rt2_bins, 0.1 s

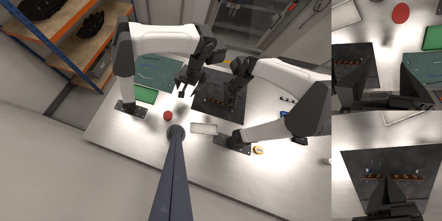R 235 -209 57, -8 -2 -100, -13 99 -1, 1. L 197 25 136, 1 -1 -100, 25 97 -1, 75. Camera -107 18 617, 34 12 -93, 33 -94 0

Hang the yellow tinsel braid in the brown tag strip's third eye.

0 122 129 125 127 128 128 255 128 128 128 128 128 128 0
